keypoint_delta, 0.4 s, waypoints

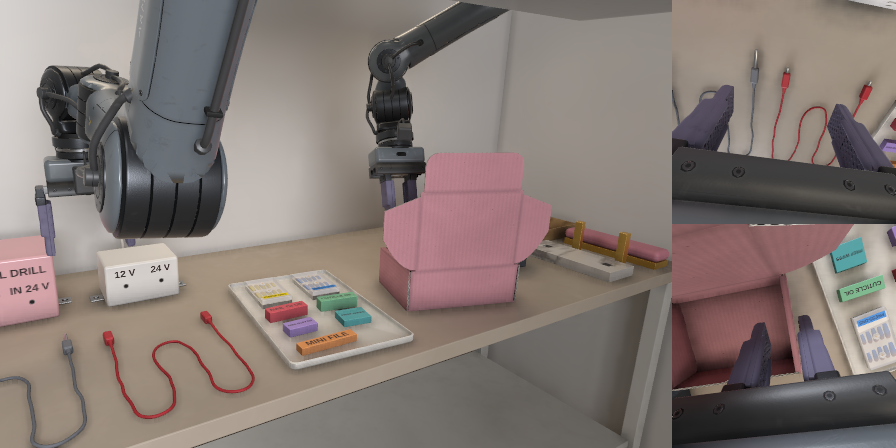R 125 222 897, 9 93 -36, -97 0 -26, 30. L -351 225 705, 0 100 0, 86 0 51, 94. Base. Camera 380, 1 26 97, 100 -3 0

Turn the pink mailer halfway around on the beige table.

R494591501501499500501500500 L500500500 B500500500
